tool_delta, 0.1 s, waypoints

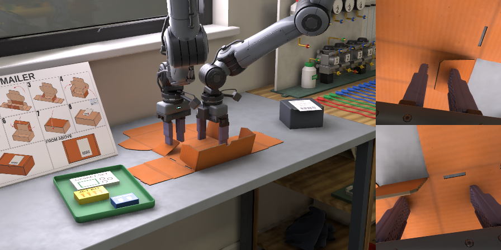R 69 644 1727, 0 100 0, 61 0 -79, 94. L -48 621 1680, 1 100 1, -79 2 -61, 33. Base. Camera 659, 0 32 95, 100 1 0

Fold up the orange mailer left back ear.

R499508510500500500501 L502510487500500500499 B500500500
